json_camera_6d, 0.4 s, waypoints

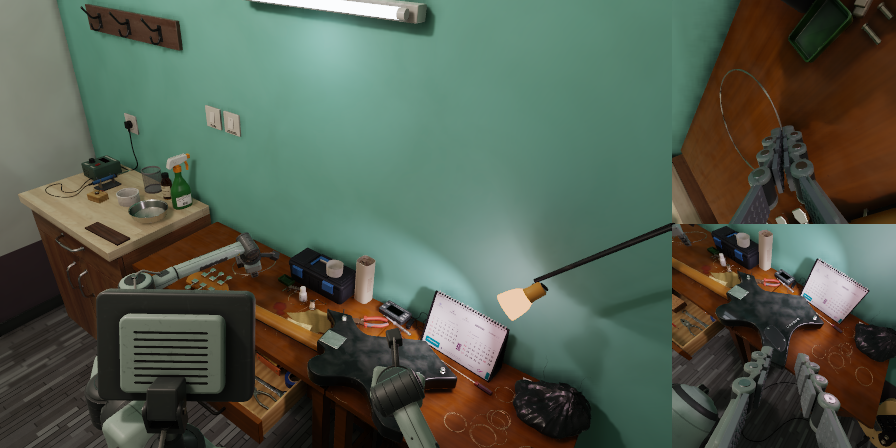R 119 303 915, 13 25 96, 98 14 -16, 30. L -287 170 1661, -8 43 90, 31 87 -39, 0. Camera 1788, 3 -86 -52
{"right": {"position": [0.119, 0.303, 0.915], "rotation": [0.172, -0.958, 0.228, 0.977, 0.136, -0.164], "gripper": 0.030}, "left": {"position": [-0.287, 0.170, 1.661], "rotation": [0.948, -0.250, 0.199, 0.311, 0.866, -0.391], "gripper": 0.000}}

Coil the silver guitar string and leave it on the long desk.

{"right": {"position": [0.119, 0.303, 0.915], "rotation": [0.172, -0.958, 0.228, 0.977, 0.136, -0.164], "gripper": 0.030}, "left": {"position": [-0.287, 0.170, 1.661], "rotation": [0.948, -0.250, 0.199, 0.310, 0.866, -0.391], "gripper": 0.030}}
